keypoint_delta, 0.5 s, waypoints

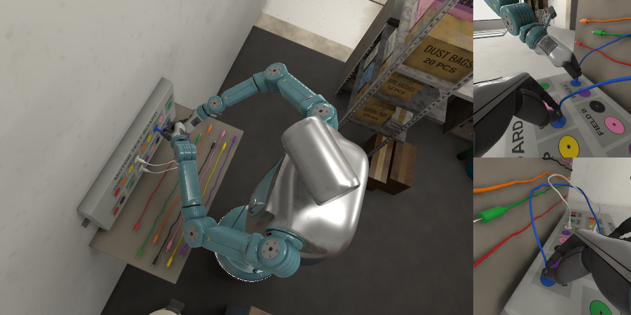R -101 1269 705, -73 62 29, -37 0 -93, 0, tips 15 37 124, 16 55 125, 7 44 73. L -139 1161 614, -73 61 30, -37 0 -93, 0, tips 15 -37 124, 16 -54 126, 6 -44 72. Base. Camera 1346, 12 91 40, 99 -14 0

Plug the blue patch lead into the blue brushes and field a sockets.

R481494511500500500500500500t501512496i502487495m500500494 L480498502500500499500500499t500494498i501508497m500500496 B499500500
